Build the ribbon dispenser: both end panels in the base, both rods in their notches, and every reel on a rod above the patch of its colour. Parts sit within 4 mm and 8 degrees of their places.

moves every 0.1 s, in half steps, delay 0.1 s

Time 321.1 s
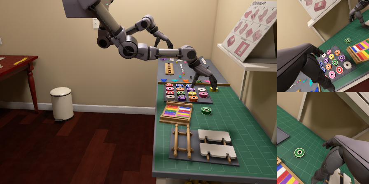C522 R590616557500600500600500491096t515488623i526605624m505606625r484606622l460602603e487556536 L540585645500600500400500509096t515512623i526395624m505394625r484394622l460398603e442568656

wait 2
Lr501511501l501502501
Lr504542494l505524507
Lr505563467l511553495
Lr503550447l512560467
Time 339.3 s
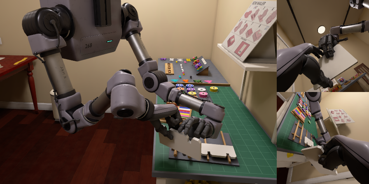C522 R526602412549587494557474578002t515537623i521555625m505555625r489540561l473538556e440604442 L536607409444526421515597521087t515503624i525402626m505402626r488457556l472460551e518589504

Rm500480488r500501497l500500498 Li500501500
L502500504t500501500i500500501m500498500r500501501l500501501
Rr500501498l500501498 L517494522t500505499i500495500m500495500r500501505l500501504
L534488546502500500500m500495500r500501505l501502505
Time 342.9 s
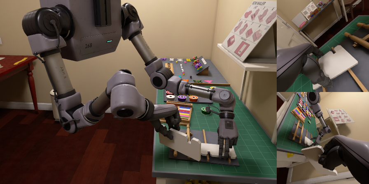C522 R526602412549587493557474578002t515537623i521555625m505554625r488543556l472540551e440604442 L592659470500600500517500598084t515502625i525404627m505403626r489460566l473462559e528592525

Lt501500500i501495499m500500499
Lt500491501i500500501m500502500r500500499l500500499
Lt500480501i500506501m500506500r500500497l500500498
Lt500476501i499511502m500511500l500500497
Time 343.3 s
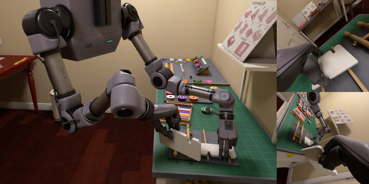C522 R526602412549587494557474578002t515537623i521555625m505554625r488543556l472540551e440604442 L592659470500600500517500598084t515502624i525402626m505404625r489460565l473462559e528592524

Lr500500497
Lt501478500i499510501m500514500r500500497l500500498
L500496500t502479500l500500498
L500474500r500500497l500500498
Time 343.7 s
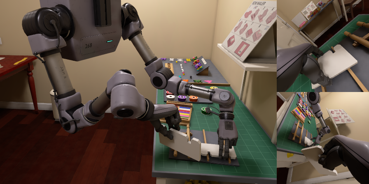C522 R526602412549587494557474578002t515537623i521555625m505554625r488543556l472540551e440604442 L592659470500600500517500598080t514499625i525404626m505404625r489460561l473462556e528592525

L500446500498500500500l500499498
L491428495490502503500r500499497l500499498
L481424490481506508500
L470436485473510513500l500499498
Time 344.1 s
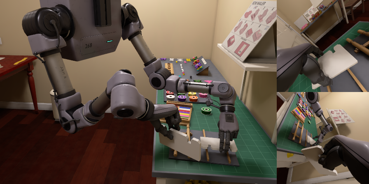C522 R526602412549587494557474578002t515537623i521555625m505554625r488543556l472540551e440604442 L591648469499600495518505598080t515499625i525404626m505404625r488459558l473462553e527594527

L468454484469510514500r500499499
L466464482465510514500
L464464482466510516500
L464464482466510516500
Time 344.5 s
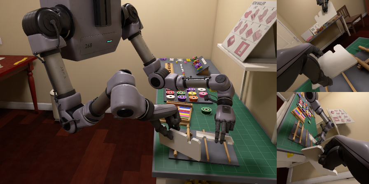C522 R526602412549587494557474578002t515537623i521555625m505554625r488543556l472540551e440604442 L584638465489596474524527593080t515499625i525404626m505404625r488458556l472461551e526595534

L465464480466510516500
L465464480465512514500
L465464480465512514500
L466466482466510516500
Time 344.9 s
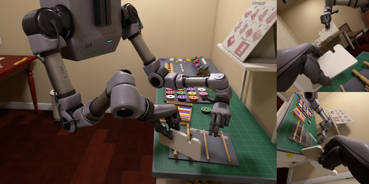C522 R526602412549587494557474578002t515537623i521555625m505554625r488543556l472540551e440604442 L576630460477586454527551582080t515499625i525404626m505404625r488458556l472461551e526596539

L466466482466510516500
L465466480467510514500
L465466480467510514500
L465466478466512516500
